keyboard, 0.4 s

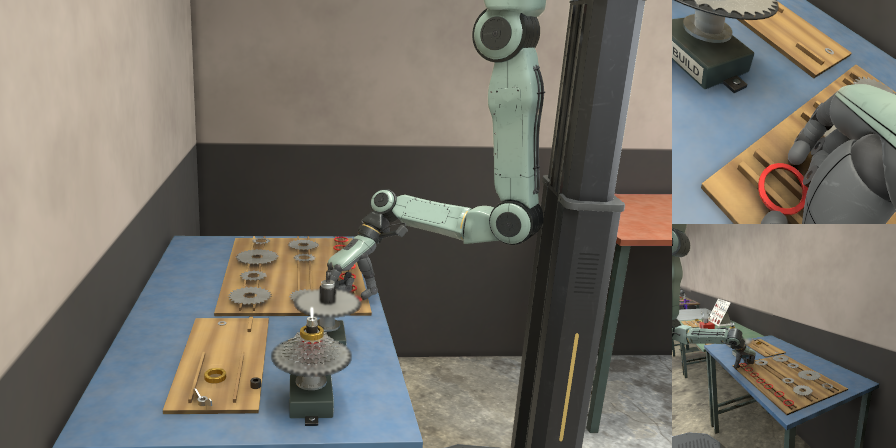R 56 664 1466, 9 97 -21, -92 0 -39, 31, tips 21 21 131, 21 91 132, 8 53 90, -13 48 80. Base. Camera 678, 1 30 95, 100 -2 0

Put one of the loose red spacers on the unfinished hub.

> x13 thumb 1 10 -1 index 1 -8 -2
